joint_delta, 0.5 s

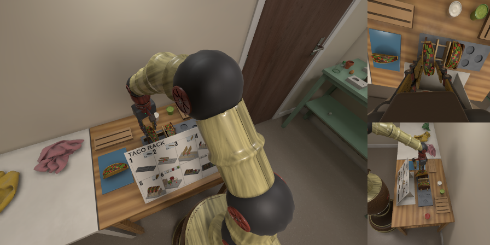R joints -22 13 23 93 1 50 0, 553 216 194, -1 1 -100, 37 -93 -1, 38. Torso joints 255. Base. Camera 49 175 888, 58 -16 -80, -26 -97 0

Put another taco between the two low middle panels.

R552517506490495489575498 B500500500
